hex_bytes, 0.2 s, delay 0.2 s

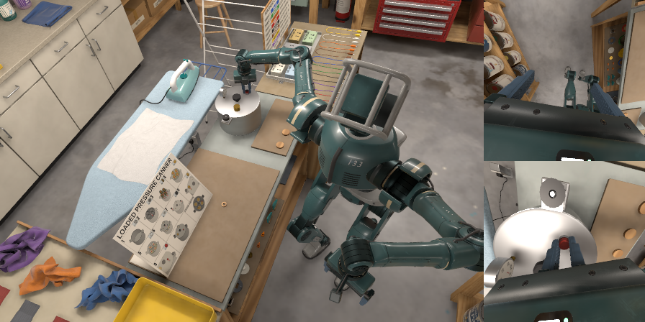R -107 1242 1398, 0 100 0, 100 0 0, 19. L 175 986 308, 0 100 1, -65 0 76, 110. Base. Camera 1409, -9 79 60, 99 11 0

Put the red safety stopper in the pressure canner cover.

8027FF855800800800EBB800800800800800800000800800800
